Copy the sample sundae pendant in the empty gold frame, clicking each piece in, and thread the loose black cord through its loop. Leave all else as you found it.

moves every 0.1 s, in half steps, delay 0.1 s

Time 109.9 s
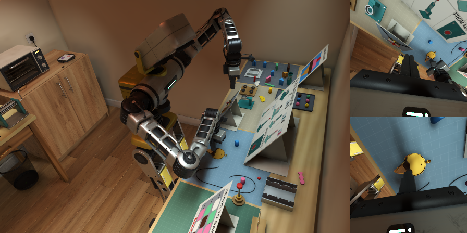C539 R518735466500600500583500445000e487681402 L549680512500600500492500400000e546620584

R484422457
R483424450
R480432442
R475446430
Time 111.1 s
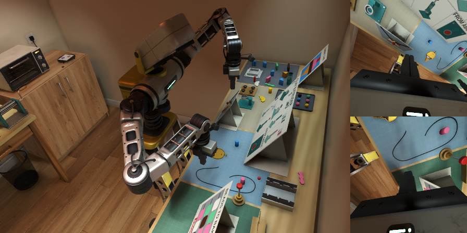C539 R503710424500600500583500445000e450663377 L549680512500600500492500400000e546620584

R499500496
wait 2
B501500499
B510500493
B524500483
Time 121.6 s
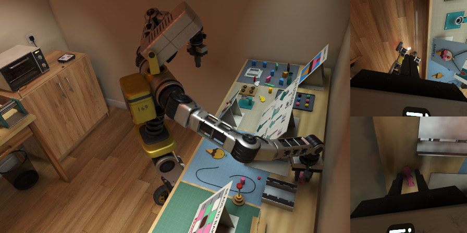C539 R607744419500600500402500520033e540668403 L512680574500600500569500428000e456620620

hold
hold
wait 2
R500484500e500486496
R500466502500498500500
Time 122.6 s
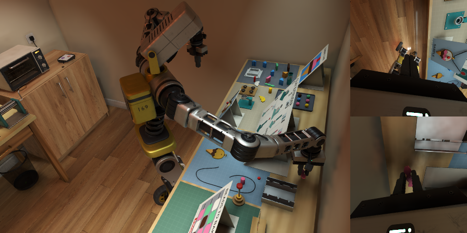C539 R607732420500600500402500518017e539663400 L512680574500600500569500428000e456620620

R493400513500492500500
R493400513500492500500
R495400514500492500500
R495400514500492502500
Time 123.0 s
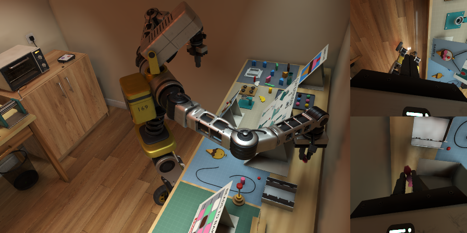C539 R605710423500600500401500512017e537657398 L512680574500600500569500428000e456620620

R493400513500492502500
R493402513500492500500
R490402519500492500500
R486408529500492500500
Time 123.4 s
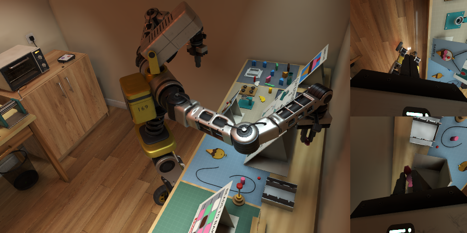C539 R604688426500600500400500506017e539651399 L512680574500600500569500428000e456620620

R476428548500490500500e509470513
R466450569500490500500e509468513
R457474583500492502500e505472510
R447492584500492502500e503484506
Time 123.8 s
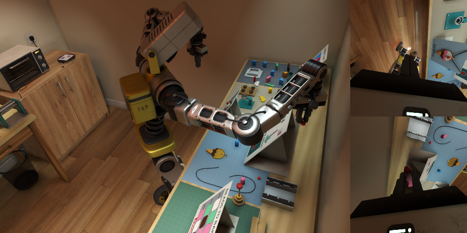C539 R598671436501600500400501499017e541645402 L512680574500600500569500428000e456620620

R432502569500492500500e495496494
R418508549502492500500
R411524531502492502500
R416544521502492502500
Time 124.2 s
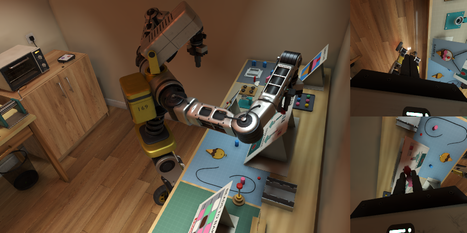C539 R584671451501600499400501492017e540643401 L512680574500600500569500428000e456620620

R424564516502492502500
R433574514502492502500
R439574513502492502500
R445566511500492500500
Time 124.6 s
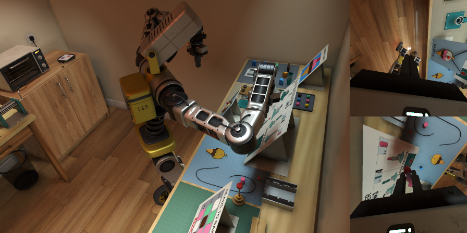C539 R567683455500600500401500486017e533648394 L512680574500600500569500428000e456620620

R459548509
R473530506500498500500
R488514503
hold
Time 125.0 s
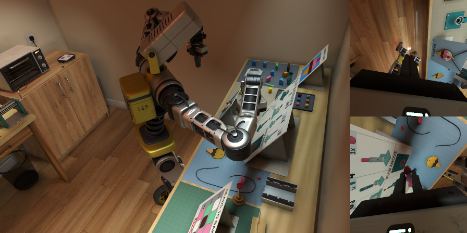C539 R557694457500600500402500482017e530650391 L512680574500600500569500428000e456620620

hold
B496500504
B483500516
B468499532
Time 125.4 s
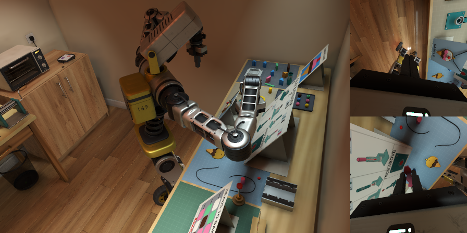C539 R556695458500600500402500481017e530651391 L510680574500600500570500428000e455620620

R494496499 L492498499 B456498544
R496498501 L494498499 B453498546
B458499541
B471499529
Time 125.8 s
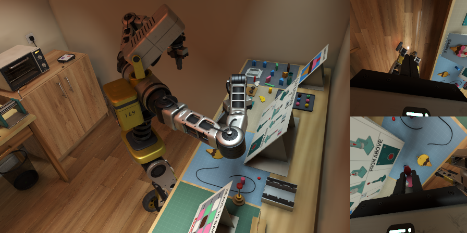C539 R543695464500600500405500469017e527651394 L482680573500600500578500438000e425620612

R504502499
B510500501
L508502502 B528500499
R503502503 B540500500
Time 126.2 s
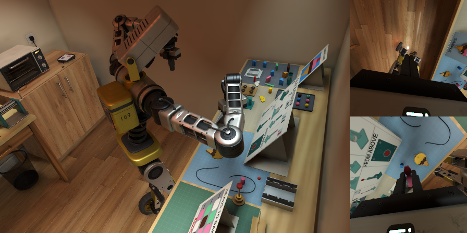C539 R542695466501600500406501465017e526651396 L477680573500600500580500441000e413620608

B545500500
B542500500
B530500500
B513500500
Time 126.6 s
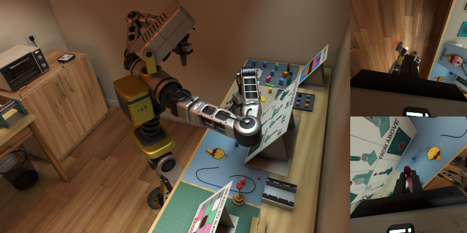C539 R558695476500600500406500465017e542651405 L494680584500600500580500441000e429620618

B502500495
B499500486
B501500475
B504500464
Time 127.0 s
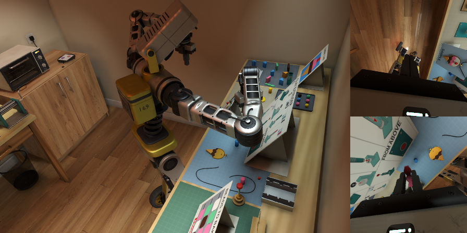C539 R559695474500600500405500468017e543651406 L497680583500600500579500438000e435620620

L502500498 B506500454
R500500498 B508500446
B508499439
B509499433
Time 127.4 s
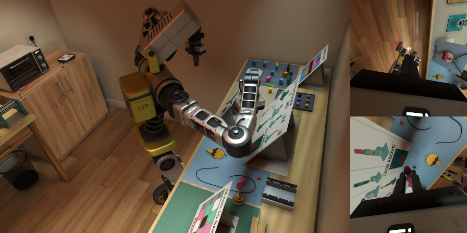C539 R557695459500600500402500483017e531651395 L512680576500600500569500427000e453620622

R498500498 B509500428
B510500424
L500500500 B510499423
B510499423
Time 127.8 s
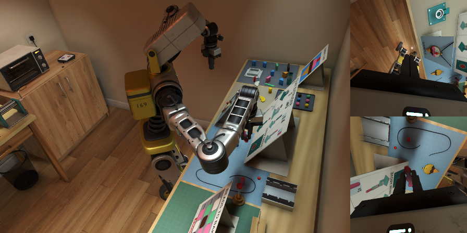C539 R548695438500600500400500505017e510651381 L532680562500600500550500414000e484620620

B509499424
L500500500 B509499427
R500500500 B508500432
B508500438
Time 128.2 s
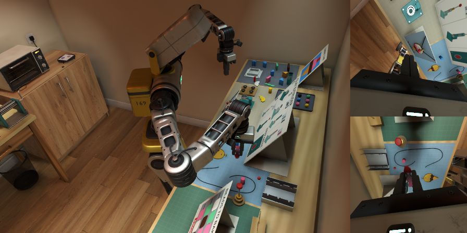C539 R536695418500600500404500528017e485651372 L548680543500600500529500404000e515620610

B507500445
B506499454
L498500501 B504499463
R501500502 B503500473
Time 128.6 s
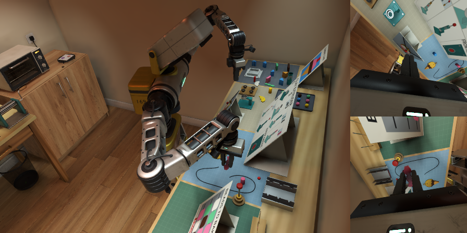C539 R524695407500600500410500543017e465651369 L556680528500600500514500401000e537620599

L499500503 B502500484
B501500494
hold
hold
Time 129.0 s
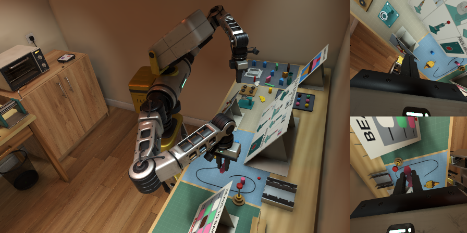C539 R521695404500600500412500547017e459651369 L558680524500600500509500400000e543620594

R500498512500490500500
R501496523500478500500
R502494539500462500500
R503492555500448500500
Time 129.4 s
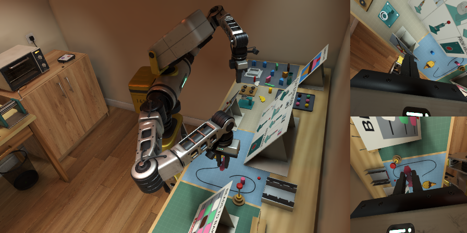C539 R521694408500600500407500536017e461651369 L558680524500600500510500400000e543620595

R502492565500438500500
R502492568500434500500
R502492568500434500500
R503494567502434499500
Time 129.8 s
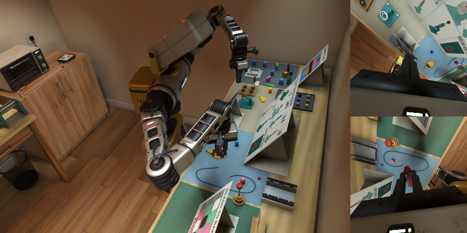C539 R522693422500600499401500489017e472650370 L558680524500600500510500400000e543620595

R504506560503434501500e557492518
R502518554501434502500
R501532545500434500500
R502544539500434500500
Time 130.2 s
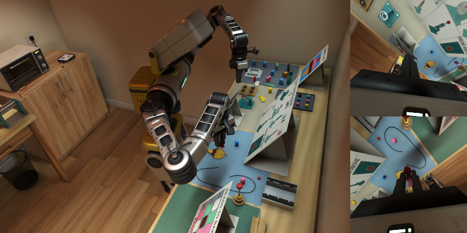C539 R522695435500600500419500441017e485649373 L558680524500600500510500400000e543620594

R501548538500434500500
R501548538502434499500
R503548537502434499500
R503548537500434500500
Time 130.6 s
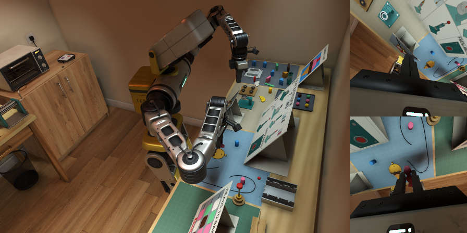C539 R523705444500600500458500409017e494655377 L558680524500600500509500400000e543620594

R503548537500434500500
R501548538500434500500e535522525
R501548538500434500500e535518525
R503546537500434500500
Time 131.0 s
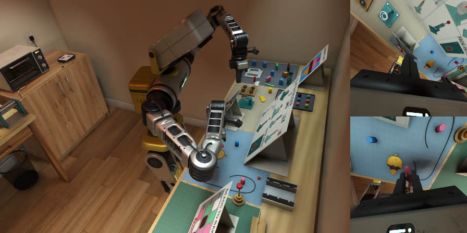C539 R523716452500600499508500400017e502661382 L558680524500600500510500400000e543620595

R501546538502434499500
R501548538502434499500
R501548538500434500500
R501546535500434500500
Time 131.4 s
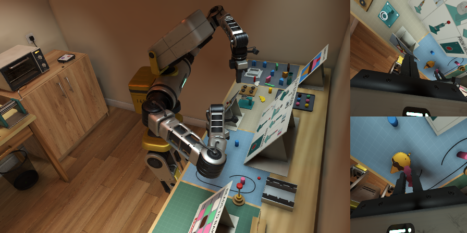C539 R523727460500600500556500417017e509666389 L558680524500600500509500400000e543620595

R501546535500436500500
R501542531500444500500
R500534519500464500500
R501528509502484499500
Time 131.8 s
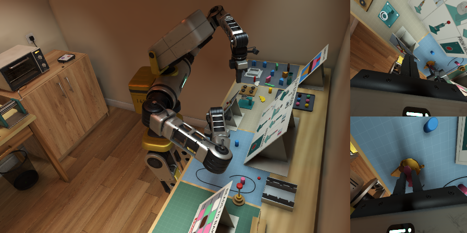C539 R523737467500600499586500449017e515671396 L558680524500600500510500400000e543620594

R501516504502494499500
R500504500
hold
hold
R500506500
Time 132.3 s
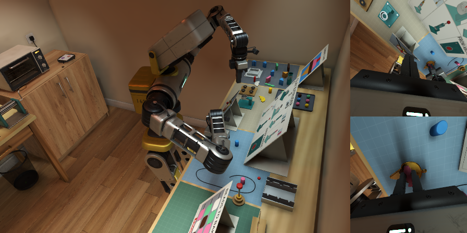C539 R523740468500600500588500453017e515673397 L558680524500600500509500400000e543620595

R503514501
R503514501498498501500e505498504
R500510500
R498504501500500500500
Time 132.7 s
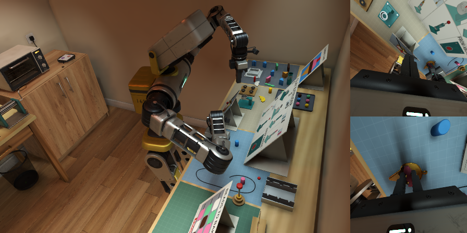C539 R524742468500600500589500454017e516673398 L558680524500600500510500400000e543620595

hold
hold
R500500500
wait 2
R500500500500500500510
R500500500500500500505
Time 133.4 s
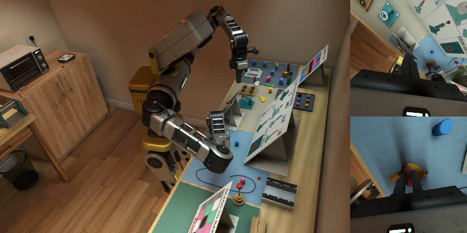C539 R523742468500600500589500454017e516673398 L558680524500600500510500400000e543620595

hold
hold
R499498498
R499494498
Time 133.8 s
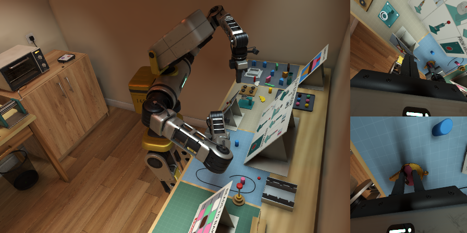C539 R523742468500600500589500454022e516673398 L558680524500600500510500400000e543620595

R498492494
R496494491
R496498493
hold
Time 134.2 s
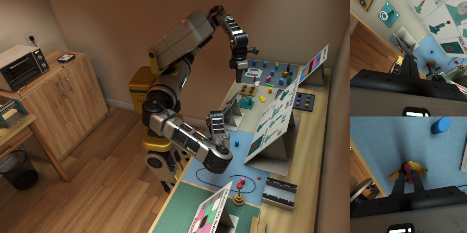C539 R523741467500600500589500454022e515672397 L558680524500600500510500400000e543620595

hold
R500500500500500500478
hold
hold
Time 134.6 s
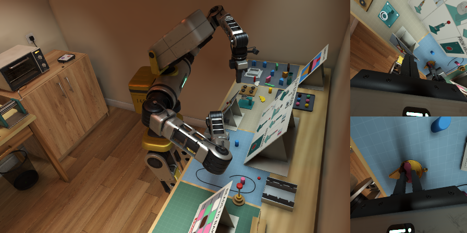C539 R523741467500600500589500454001e515672397 L558680524500600500510500400000e543620595

hold
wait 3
R500506500
R499514498
R499518498
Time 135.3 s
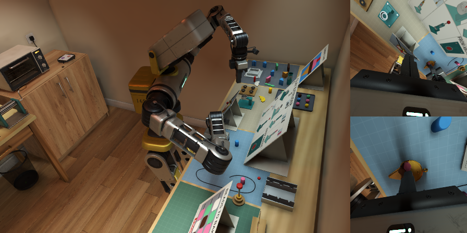C539 R523742467500600500589500454000e515672397 L558680524500600500510500400000e543620595

R500520500
R500528500
R499534498501500502500
R499534498
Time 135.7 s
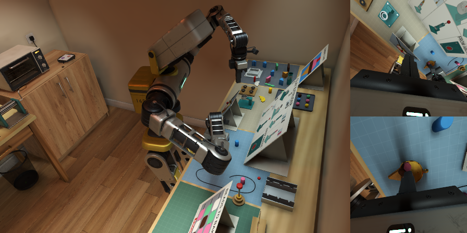C539 R523743467500600500589499454000e515673397 L558680524500600500509500400000e543620594

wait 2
R499532498
R499526498
R499518498
R499510498
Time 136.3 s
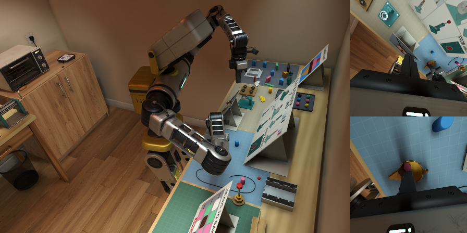C539 R523743467500600500589500454000e514673396 L558680524500600500510500400000e543620595

R499504498
R500502500
R499502498
hold
R500502500
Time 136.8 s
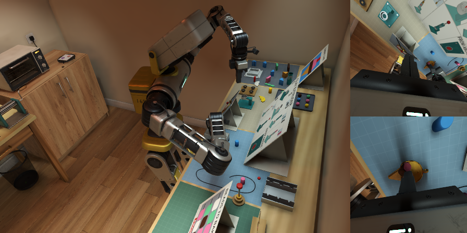C539 R523743467500600500589500454000e514673396 L558680524500600500510500400000e543620595

E502501
E519501
E548500
E579500
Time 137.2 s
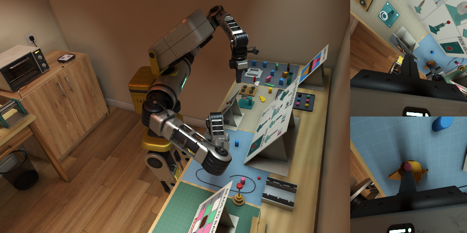C539 R523743466500600500589500454000e514673396 L558680524500600500510500400000e543620595

E596500
E593500
E568500
hold
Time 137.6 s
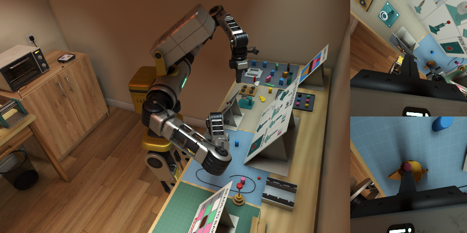C539 R523743466500600500589500454000e514673396 L558680524500600500509500400000e543620595

hold
hold
hold
hold
hold
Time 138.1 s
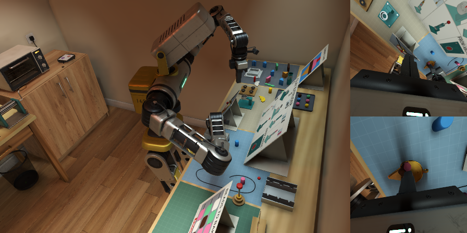C539 R523743466500600500589500454000e514673396 L558680524500600500510500400000e543620595

R500500500 L502500502500498500540
R500488498 L507500510500490500540
R501472492 L511498519500478500540
R504452476 L520496535500462500500
R507438455 L529494550500448500500
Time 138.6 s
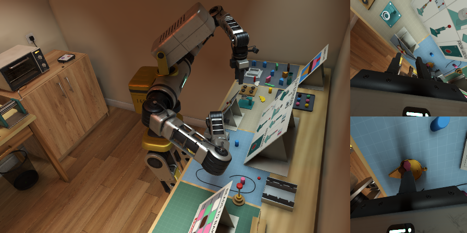C539 R523740466500600500589500454000e514671395 L559680526500600500518500402043e542621596

R510434439 L534494558500440500500
R511438429 L534494560500434500500e472518534
R513456417 L536494560502434500500e474516530
R516474409 L536494562502434500500e482532527
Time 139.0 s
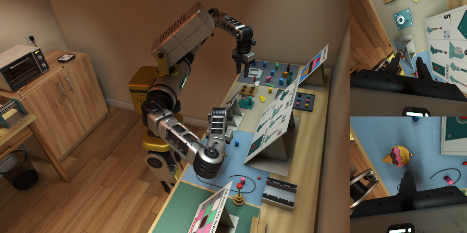C539 R525726453500600500589500454000e505661384 L566679538500600499559500419042e536626604

R514490409 L536496562500434500500
R513498417 L536496562500434500500
R510500439 L534498558502434500500
R507500461 L534504554502434500500
